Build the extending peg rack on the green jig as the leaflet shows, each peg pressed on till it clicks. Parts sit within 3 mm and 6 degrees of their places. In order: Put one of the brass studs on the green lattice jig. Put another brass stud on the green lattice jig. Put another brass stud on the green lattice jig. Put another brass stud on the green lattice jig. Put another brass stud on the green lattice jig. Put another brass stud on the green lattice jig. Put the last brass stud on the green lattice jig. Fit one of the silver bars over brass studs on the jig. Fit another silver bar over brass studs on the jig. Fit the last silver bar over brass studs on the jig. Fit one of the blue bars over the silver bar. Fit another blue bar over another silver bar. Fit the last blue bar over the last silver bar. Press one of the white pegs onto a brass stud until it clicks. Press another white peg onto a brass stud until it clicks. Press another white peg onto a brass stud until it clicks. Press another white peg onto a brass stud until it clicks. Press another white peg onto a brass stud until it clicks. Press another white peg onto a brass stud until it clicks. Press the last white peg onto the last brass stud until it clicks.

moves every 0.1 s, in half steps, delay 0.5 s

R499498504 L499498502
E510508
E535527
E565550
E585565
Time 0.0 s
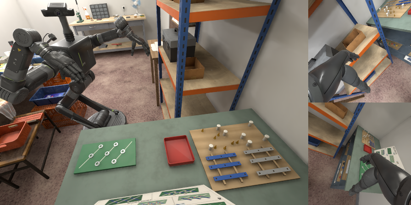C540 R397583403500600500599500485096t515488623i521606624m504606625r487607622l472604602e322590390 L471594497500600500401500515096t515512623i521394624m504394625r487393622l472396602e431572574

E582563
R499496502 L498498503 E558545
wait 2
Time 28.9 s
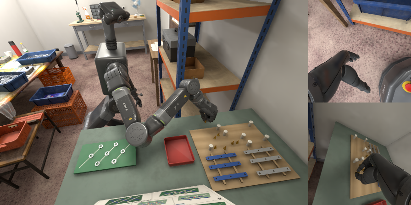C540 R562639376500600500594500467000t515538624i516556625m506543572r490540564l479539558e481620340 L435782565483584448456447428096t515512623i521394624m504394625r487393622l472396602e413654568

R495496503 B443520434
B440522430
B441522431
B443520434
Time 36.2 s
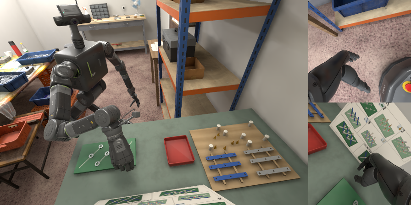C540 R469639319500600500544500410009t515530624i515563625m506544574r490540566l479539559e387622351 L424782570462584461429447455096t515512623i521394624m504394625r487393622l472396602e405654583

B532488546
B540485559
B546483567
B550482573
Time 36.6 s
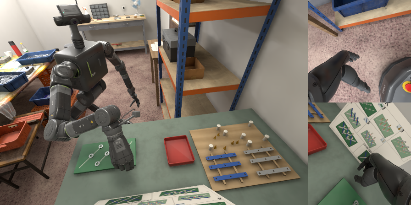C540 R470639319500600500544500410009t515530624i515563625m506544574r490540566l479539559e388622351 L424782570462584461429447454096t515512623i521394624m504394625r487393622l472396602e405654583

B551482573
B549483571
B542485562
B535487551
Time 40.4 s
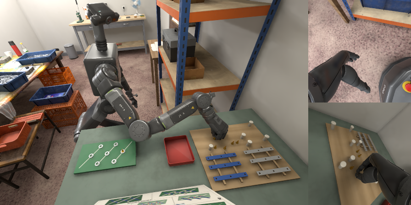C540 R572651359500600500579500438000t515540625i516553626m506544574r490540566l479539559e480627351 L422782564483584448455447428096t515512623i521394624m504394625r487393622l472396602e399654567

R497464504500498500500
R492448506500494500500
R470444516500488500500t500503499
R439456534500476500500
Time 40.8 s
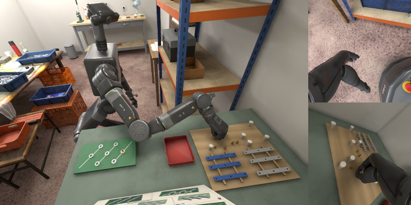C540 R572651359500600500579500438000t515540624i517552626m506544573r490540565l479539559e481627351 L422782564483584448455447428096t515512623i521394624m504394625r487393622l472396602e399654567

R413476550500470500500
R404488555500466500500
R413496550501470502500e438484456
R427500543501474502500
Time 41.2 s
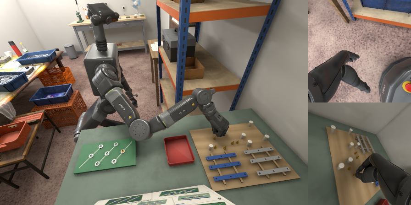C540 R571645359500600500579500439000t515540625i517552626m506544572r490540564l479539558e482625350 L422782564483584448455447428096t515512623i521394624m504394625r487393622l472396602e399654567

R450500530501482502500
R475500517
hold
hold
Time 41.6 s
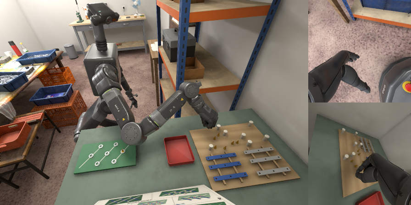C540 R557638367501600500589499454000t515540624i516552626m506544572r490540564l479539558e472623343 L422782564483584448455447428096t515512623i521394624m504394625r487393622l472396602e399654567

R503500501501500502500
R506500499
R528500485500506500500t500499500i500501500
R554500469500510500500t500494500i499507500m500500501r500500501l500500501
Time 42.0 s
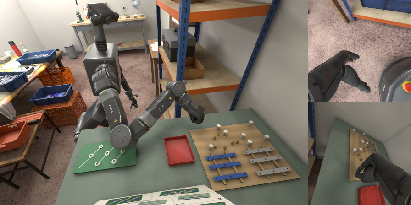C540 R546638373501600500594499466000t515540624i516552626m506544572r490540564l479539558e465620338 L422782564483584448455447428096t515512623i521394624m504394625r487393622l472396602e399654567

R582500455500516500500t500490500i498514501m500500502r500500502
R596502447500520500500i499511500
R596510447500520500500i499506499
R581520453500518500500
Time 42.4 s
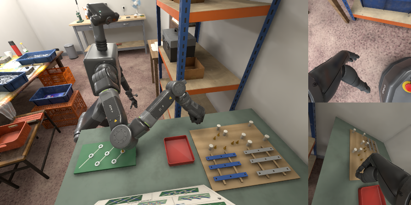C540 R547638373500600500594500466000t515540624i516552626m506544572r490540564l479539558e465620338 L422782564483584448455447428096t515512623i521394624m504394625r487393622l472396602e399654567

R554532469499512498500
R527536483i500501500
R509526495
hold
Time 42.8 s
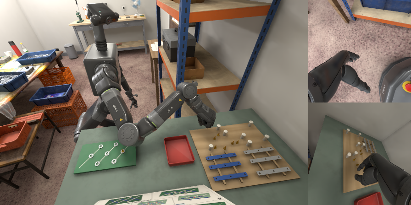C540 R557639367500600500591500459004t515533625i515561626m506544574r490540566l478539559e473622343 L422782564483584448455447428096t515512623i521394624m504394625r487393622l472396602e399654567

hold
hold
hold
R498514496
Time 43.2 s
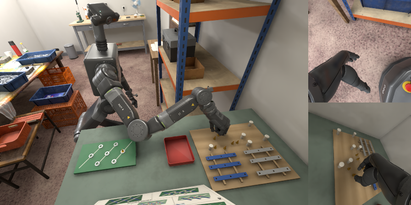C540 R571644359499600501586501450009t515530625i515563625m506544574r490540566l478539559e480624349 L422782564483584448455446428096t515512623i521394624m504394625r487393622l472396602e399654567

R495528494
R495534496
R499526498
hold
R500506500
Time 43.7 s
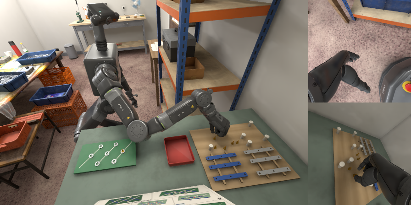C540 R572645359500600500586500450009t515530625i515563625m506544574r490540566l478539559e480624349 L422782564483584448455447428096t515512623i521394624m504394625r487393622l472396602e399654567

hold
hold
R501498502
Rt500506500i500496500
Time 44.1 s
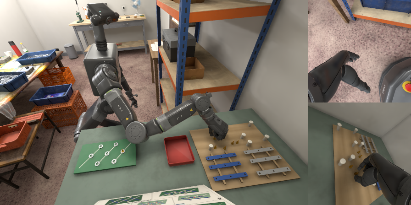C540 R571650358500600500586500450009t515530625i515563625m506544574r490540566l478539559e477626348 L422782564483584448455447428096t515512623i521394624m504394625r487393622l472396602e399654567

R501498502
Rt500506500i500496500
Rt500505500i500495500
Rt500505500
Rt500505500i500495500
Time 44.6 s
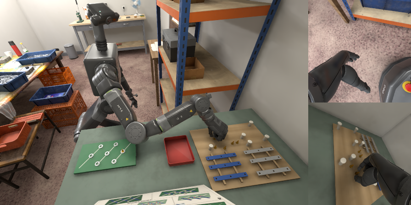C540 R571652358500600500586500450009t515530625i515563625m506544574r490540566l478539559e477626348 L422782564483584448455447428096t515512623i521394624m504394625r487393622l472396602e399654567

Rt500505500i501495500
Rt500502499i500498499
R500496500m500500499r500500499
R500490500l501500499
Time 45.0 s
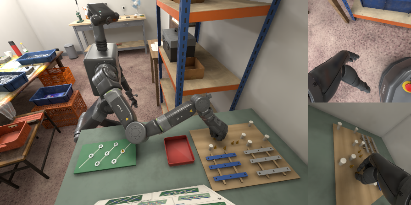C540 R571652358500600500586500450000t515537625i516559625m506544574r490540566l478539559e477626348 L422782564483584448455447428096t515512623i521394624m504394625r487393622l472396602e399654567

R500482500m500500498r500500498
R501478502
R499466503
R494448505498498501500t501502500i500499500
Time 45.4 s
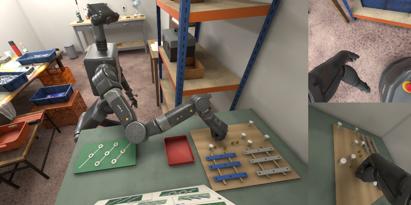C540 R571651358500600500586500450000t515540625i516555626m506544574r490540566l478539559e477626348 L422782564483584448455447428096t515512623i521394624m504394625r487393622l472396602e399654567

R474442518498494501500
R441454538500486500500
R417474553501482502500
R406488558501480502500e442486458
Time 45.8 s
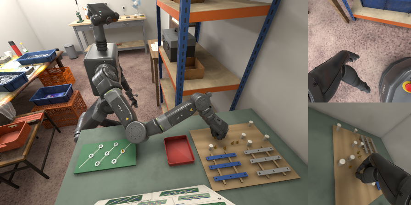C540 R571649358500600500586500450000t515539624i516556625m506544573r490540565l479539559e478625348 L422782564483584448455447428096t515512623i521394624m504394625r487393622l472396602e399654567

R415498554501482502500
R429502546501486502500
R451502532501490502500
hold
